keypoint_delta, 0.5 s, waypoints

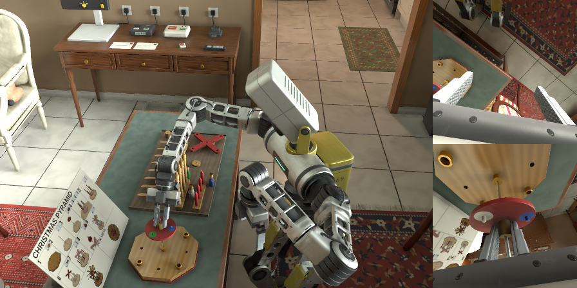R -218 1131 1044, -13 76 -63, 98 0 -20, 21. L 85 946 843, 0 100 0, 32 0 -95, 110. Base. Camera 2097, -1 60 80, 100 2 0

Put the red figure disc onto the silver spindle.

R500587501521501495480501504 L500500500 B500500500
